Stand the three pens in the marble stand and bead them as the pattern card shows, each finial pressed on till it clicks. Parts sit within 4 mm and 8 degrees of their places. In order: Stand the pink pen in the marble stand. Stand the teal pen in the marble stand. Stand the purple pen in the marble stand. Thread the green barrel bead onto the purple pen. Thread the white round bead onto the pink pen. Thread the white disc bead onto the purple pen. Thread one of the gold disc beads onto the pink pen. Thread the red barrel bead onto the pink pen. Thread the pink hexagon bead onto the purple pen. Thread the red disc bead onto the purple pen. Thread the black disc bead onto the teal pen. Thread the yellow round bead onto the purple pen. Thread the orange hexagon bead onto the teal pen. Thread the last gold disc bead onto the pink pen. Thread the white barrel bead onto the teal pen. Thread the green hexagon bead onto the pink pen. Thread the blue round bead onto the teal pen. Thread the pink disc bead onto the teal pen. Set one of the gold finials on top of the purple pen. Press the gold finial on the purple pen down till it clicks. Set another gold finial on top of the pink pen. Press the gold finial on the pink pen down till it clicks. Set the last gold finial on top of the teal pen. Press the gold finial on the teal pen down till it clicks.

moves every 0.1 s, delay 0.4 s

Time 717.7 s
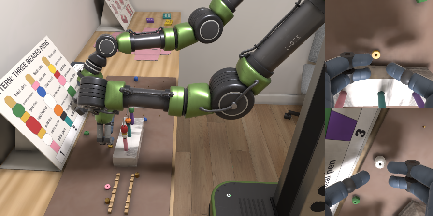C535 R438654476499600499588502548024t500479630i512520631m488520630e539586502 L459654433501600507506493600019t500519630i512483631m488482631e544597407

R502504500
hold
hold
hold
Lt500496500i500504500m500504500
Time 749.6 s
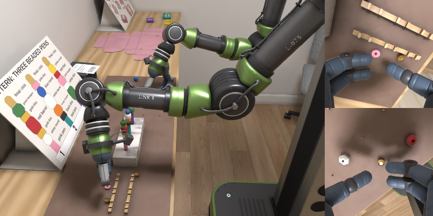C535 R497654497497600498572503569017t500483629i512517630m488517631e597612515 L463654388502600494524493403019t500518630i512482631m488483630e544597406

R501511500 L501510500
hold
hold
hold
L501500500
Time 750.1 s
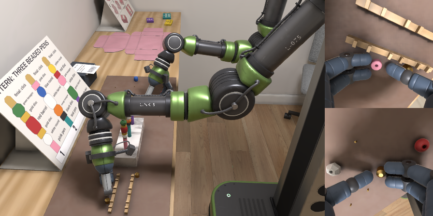C535 R497662497498600498572503569015t500484630i512515630m488515630e597612515 L463663389502600493524493403019t500518630i512482631m488483630e544596407

Li500501500
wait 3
Lt500495500i500505500m500505500
Rt500500499
Lt500495500
L501500500t500495500i500505500m500505500
Lt500495500m500505500
Lt500499500i500500501
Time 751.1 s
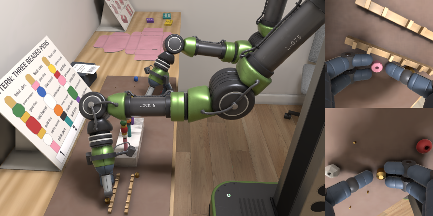C535 R497663497497600498572503569015t500483630i512515630m488515630e597612515 L463663389502600493524493403013t500515630i512485630m488486630e544596407

Rt500500501 Lt500498498i500501499m500501499
hold
hold
hold
Rt500504500i500496500m500496500 L502492500
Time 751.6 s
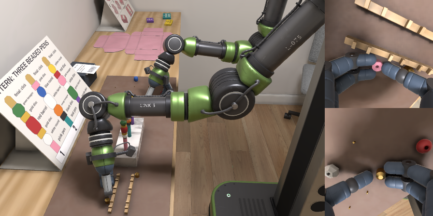C535 R497663497498600498572503569015t500484629i512515630m488515630e597612515 L463663389502600493524493403007t500512630i512488631m488489631e544596407

Rt500505500m500495500 L501482501500501500500
Ri500496500m500495500 L499465505500502500500
Rt500505500i500496500m500495500 L496450513501504500500
Rt500505500i500496500m500495500 L495437524503512500500
Rt500499500i500500501m500495500 L495430535504520499500
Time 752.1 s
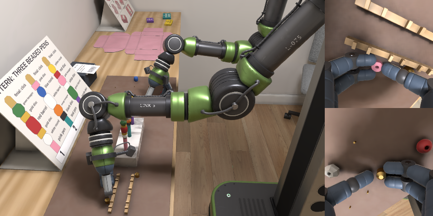C535 R497663497498600498572503569009t500486629i512513630m488512631e597612515 L463662389502600493524493403007t500512629i512488630m488489630e544597407

Rt500501499i500499499m500499499 L499427543505529499500t500499500
Rt500502498 L503428548505534499500
R501500500 L509431553505537499500
Rt500503499 L515435556504539499500i500502499
L521445560502539500500
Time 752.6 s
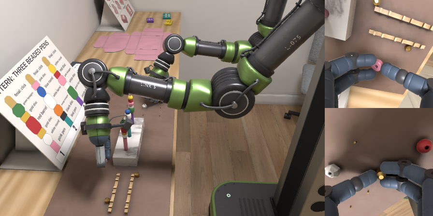C535 R497663497498600498572503569003t500489630i512511631m488508631e597612515 L461641397501600496510496401006t500511628i512488630m488489630e544597409

L525457561501538501500
L526478557500533501500m500502499
L524497548500527501500
L518512532499518500500
L511518518500512500500
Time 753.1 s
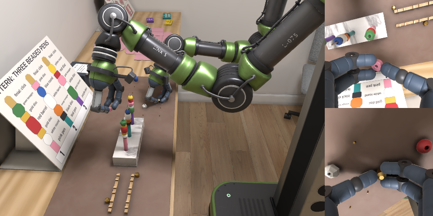C535 R497663497498600498572503569003t500490629i512511630m488509630e597612515 L466613422501600501453501411006t500511629i512488630m488489630e548598417

L505515507500506500500
hold
hold
hold
hold
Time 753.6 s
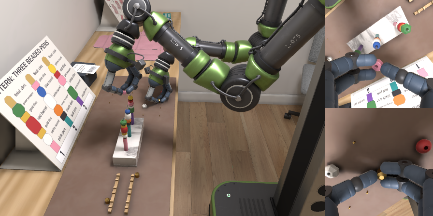C535 R497663497498600498572503569003t500490629i512511630m488509630e597612515 L473615435500600500432500427005t500511629i512488630m488489630e554601421

L502505498510500491500
L504512495518500483500
L504517494521500481500
L503518495516500485500
L502516497510500491500
L502513499
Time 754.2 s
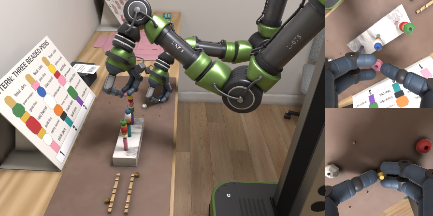C535 R497663497498600498572503569003t500490629i512511630m488509631e597612515 L473616435502600502431502428005t500511629i512488630m488489630e555602420

L502508500
hold
hold
hold
hold
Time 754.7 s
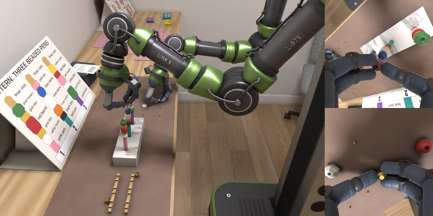C535 R497663497498600498572503569003t500490629i512511630m488509631e597612515 L474623434521595522434531431005t500511629i512488630m488489630e551600416

L501504500
L501508500
L501508500
hold
hold
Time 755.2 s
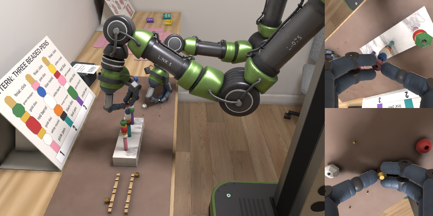C535 R497663497498600498572503569003t500490629i512511630m488509631e597612515 L474624434521595523434531431005t500511629i512488630m488489630e551600415

Rt500501500i500497499m500498499
hold
hold
hold
hold
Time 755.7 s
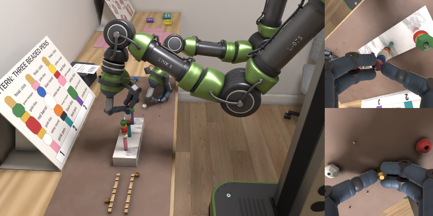C535 R497663497498600498572503569003t500490629i512511630m488509631e597612515 L474627434521595523434531431005t500511629i512488630m488489630e552601415

L500499500
hold
hold
L501499500
hold
hold
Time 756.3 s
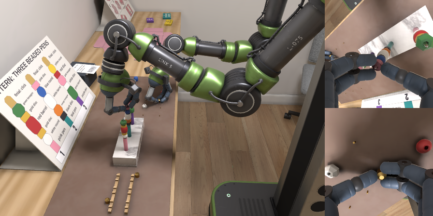C535 R497663497498600498572503569003t500490629i512510630m488509630e597612515 L474627434521595523434531431005t500511629i512488630m488489630e552601415

R501492500 Li500501499m500501499
R500482499 L501498500i500501500m500501500
R497465493 L501492499t500502500i500498500m500498500
R493450484500499500500 L501485497500499500500t500503500i500497500m500497500
R487439472500498500500 L499478489499496500500t500505500i500495500m500495500
R483433461500496499500 L496477478498492500500t500505500m500495500
R479430455501495499500 L491483460496484500500t500504500m500496500
R478430450501494498500 L487492444495476500500
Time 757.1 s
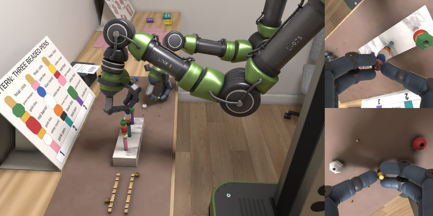C535 R496657496497600498572503569003t500490630i512510630m488509630e596612514 L474626434521595523434531431007t500512629i512488630m488489630e551600415

R478432448501494498500 L485505433493468500500i500499500
R478435444501494499500 L485516429491464500500t500501500
R477443440501495499500 L485526429489462501500
R476455437501496499500 L486532431487462502500
R477474442500497499500 L487537433486463503500
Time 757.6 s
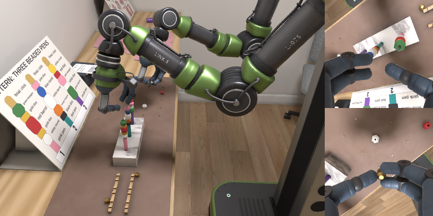C535 R489630480499600499568502573003t500490630i512510630m488509630e577608509 L471619421517596522449528419018t500518629i512483630m488483630e547598411

R481493451 L489540437486466504500
R488509467 L492543446487471504500
R494517482 L495544458488477503500
R498514493 L498539475492485502500
R500508499 L500530488495492501500
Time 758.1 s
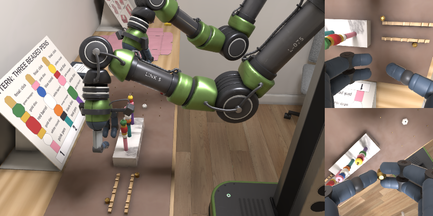C535 R479611456501600500563499577003t500490630i512510630m488509630e558599496 L464631392505599513498513401019t500518629i512483631m488483630e545597403

L501518497
L501508500499499501500
hold
L501500501
hold
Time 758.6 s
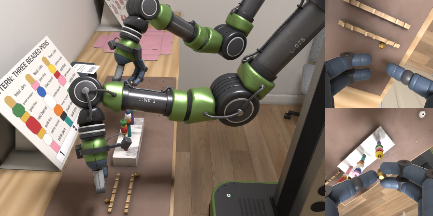C535 R477616449501600500563500578003t500490630i512510630m488509630e558599495 L462647378501600502523501403019t500518629i512483631m488483630e544597401

Rt500502499i500499500m500499500
hold
hold
R501499502
L501498502
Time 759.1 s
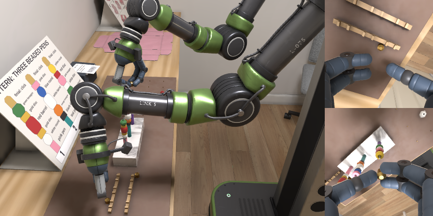C535 R477616449500600500563500578003t500490630i512510630m488509630e558599495 L462649378500600501524501403019t500518629i512483631m488483630e544597401

hold
hold
hold
hold
R498507503
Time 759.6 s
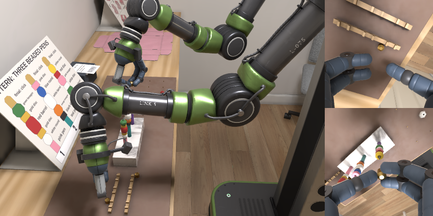C535 R476616449500600500563500578003t500490630i512511631m488509631e558599495 L462649378500600501524501403019t500518629i512483631m488483630e544597401

R496514504
R495519504
R497519503
R499517502
R501513501 L502499500
R501508501
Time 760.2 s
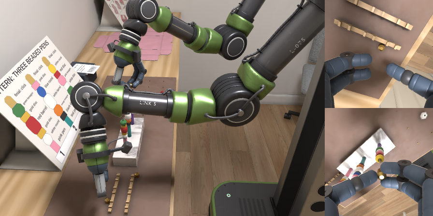C535 R475618450500600500563500578003t500490630i512511631m488509631e558599495 L462648378500600501524501403019t500518629i512483631m488483630e544597401

hold
hold
hold
hold
L501499501
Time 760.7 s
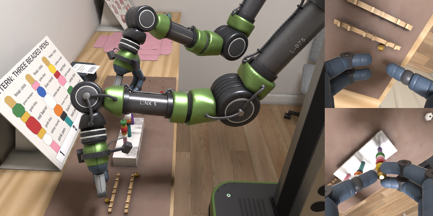C535 R475625450500600500563500578003t500490630i512511631m488509631e560600496 L462648378500600501524501403019t500518629i512483631m488483630e545597401

Rt500501500i500499500m500499500
Rt500499500i500501500m500501500
Rt500497500i500503500m500503500
Rt500496500i500504500m500504500
Rt500495500i500505500m500506500
Ri500503500
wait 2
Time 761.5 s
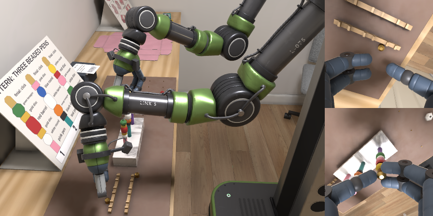C535 R475625450500600500563500578007t500488630i512512631m488511631e560600496 L462649378500600501524501403019t500518629i512483631m488483630e545597401

R501497501
R501495501
R501491501
R501489501
hold
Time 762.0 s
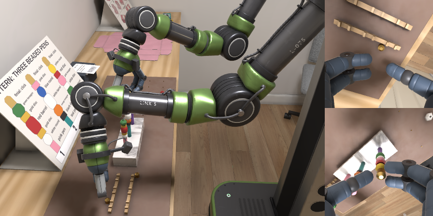C535 R475625450500600500563500578015t500484630i512516631m488516631e560600496 L462649378500600501524501403019t500518629i512483631m488483630e545597401

hold
hold
hold
R500498498t500506499i500494499m500494499
R499498496501500501500
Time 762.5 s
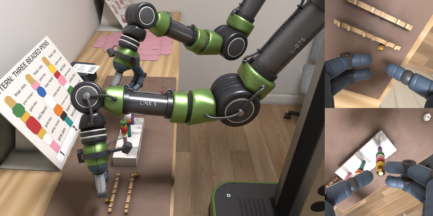C535 R475622450500600500563500578015t500484630i512516631m488516631e559599496 L462648378500600501524501403019t500518629i512483631m488483630e545597401

R498499494
R497501494t500505500i500495500m500495500
R498503496t500505500i500496500m500495500
R499504498i500495500m500495500
R501507500t500501500i500499500m500499500
R501509501t500504498i500497499m500497499
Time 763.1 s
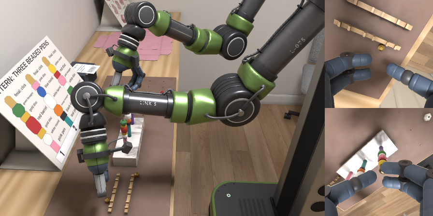C535 R474621449500600500563500578005t500489629i512511630m488511630e558599495 L462648378500600501524501403019t500518629i512483631m488483630e545597401

R502509501t500509494i500493496m500493496
R501508501t500514489i500489493m500489493
R502509501t500512491i500491495m500491495
R501509501t500507496i500496499m500496499
R502510502t500504499i500498501m500498501
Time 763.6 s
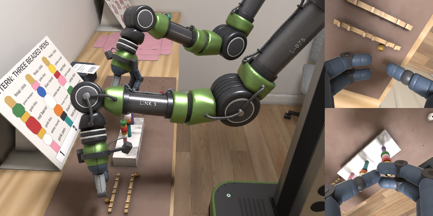C535 R473624448500600501563500578000t500494629i512506630m488506630e558599495 L462649378500600501524501403019t500518629i512483631m488483630e545597401

R502511502t500501500i500500502m500500502
R502507502t500500501i500502503m500502502
R502503502
R502498502i500501502m500501502
R502493502t500502499
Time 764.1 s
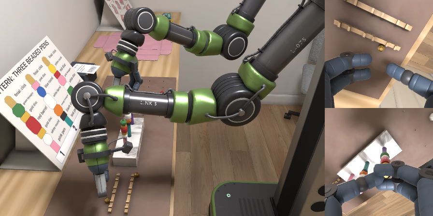C535 R473625448499600500563500578000t500497626i512502627m488502627e558599495 L463648378500600501524501403019t500518629i512483631m488483630e545597401

R502490502t500503499i500499501m500499501
R502487501t500503498m500498499
Rt500504498i500497499m500497499
hold
hold
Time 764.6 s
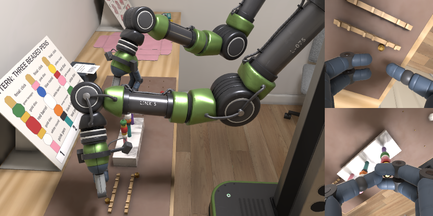C535 R473624448500600501563499578000t500496628i512504629m488504629e558599495 L462649378500600501524501403019t500518629i512483631m488483630e544597401

Rt500501500i500500501m500499500
R501499501t500499501m500500501
hold
Rt500499500i500501500
Ri500499500
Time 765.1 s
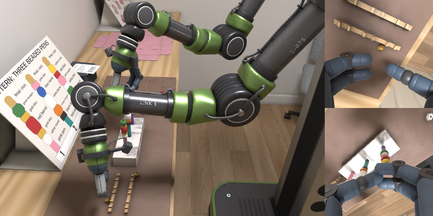C535 R473621448500600501563500578000t500497628i512503629m488503629e558598494 L463648378500600501524501403019t500518629i512483631m488483630e545597401

Ri500499500
Rt500501500
hold
hold
Ri500500499
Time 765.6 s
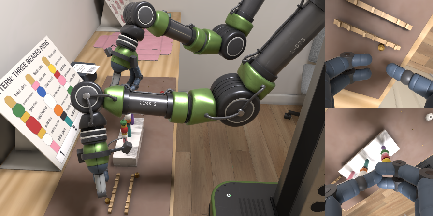C535 R473621448500600501563500578000t500495629i512504630m488504630e558598494 L462648378500600501524501403019t500518629i512483631m488483630e545597401

Ri500500499
Ri500500499
Ri500499500
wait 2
R501494501t500496500i500504500m500504500
R501487502t500486501i500512501m500515501
R501479510499501500500t500477501i500524501m500520501
R502474521499503500500t500482500i500519500m500522500
R504476540499506500500t500485499i500516499
R506482558500509500500m500509499
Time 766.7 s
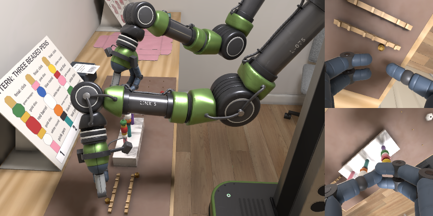C535 R473620448500600501563500578000t500494629i512505630m488505631e557598494 L462649378500600501524501403019t500518629i512483631m488483630e545597401

R509494571500512499500i500505500
R511504577500513499500
R512509576500513499500
R512510572500512500500
R510507559501509500500
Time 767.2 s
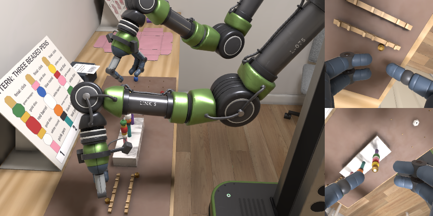C535 R474612461499600500568501573043t500469629i512529630m488529631e558600500 L462649378500600501524501403019t500518629i512483631m488483630e545597401

R507504544501506500500
R504501526
hold
hold
R501499501
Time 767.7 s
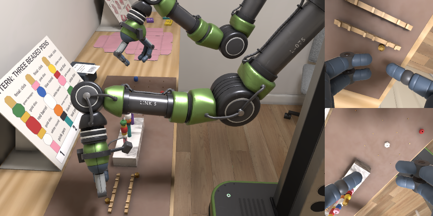C535 R478615490500600499579501561045t500469629i512530631m488530631e565605511 L463648378500600501524501403019t500518629i512483631m488483630e545597401

hold
hold
L501502500
L502505500
hold
hold
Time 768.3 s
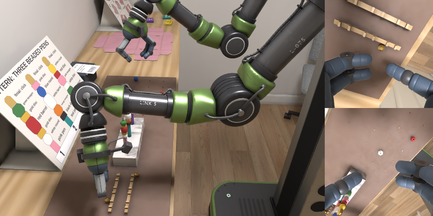C535 R478615494500600500580500560045t500469629i512530631m488530631e566605512 L462648378500600501524501403019t500518629i512483631m488483630e545597401

hold
hold
Lt500500506i500507502m500507502
Lt500492505m500509501
Lt500492505i500508502m500513492
Lt500494505i500508502m500513492
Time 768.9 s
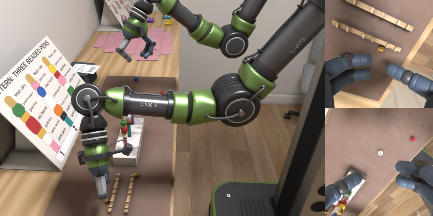C535 R478615494500600500580500560045t500469629i512530631m488530631e566605512 L463650378500600501524501403019t500518629i512483631m488483630e545597401

Lt500500506i500508502m500513491
Lt500503506i500508501m500511490
Lt500506506i500504502m500511489
Lt500507506i500501503m500510489
Lt500506504i500499504m500509489
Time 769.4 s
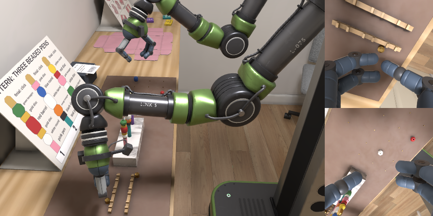C535 R478615494500600500580500560045t500469629i512530631m488530631e566605512 L463650378500600501524501403000t500512637i512492634m488497625e545597401

Li500497504m500508488
Li500497504m500507489
Li500496504m500507491
Li500496504m500506494
Li500496504
